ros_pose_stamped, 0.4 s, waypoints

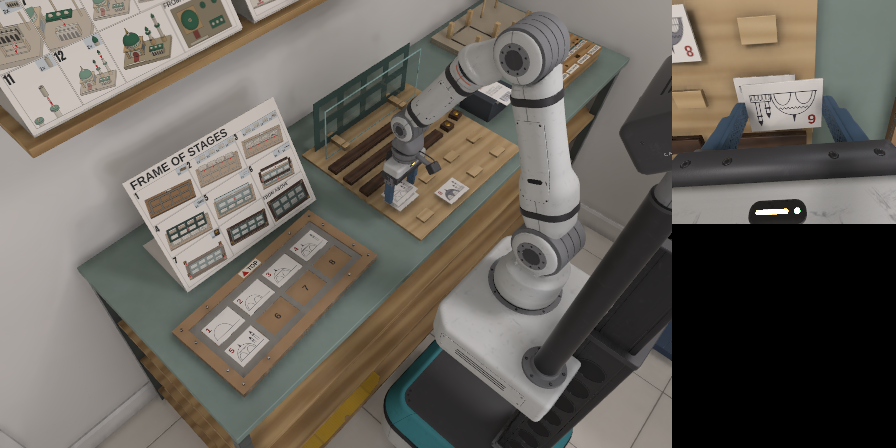R 447 -23 80, 0 -1 -100, -2 100 -1, 81. Base. Camera -80 797 1129, 42 -46 -78, -72 -69 2
pose: {position: {x: 0.4468, y: -0.0227, z: 0.0799}, orientation: {x: -0.012, y: 1.000, z: -0.005, w: 0.001}}
gripper: {position: 0.0811}
base: {forward: 0.0000, left: 0.0000, turn_left: 0.000}

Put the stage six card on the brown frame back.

pose: {position: {x: 0.4428, y: 0.1315, z: 0.0811}, orientation: {x: -0.023, y: 1.000, z: 0.000, w: 0.001}}
gripper: {position: 0.0759}
base: {forward: -0.0001, left: 0.0000, turn_left: 0.000}
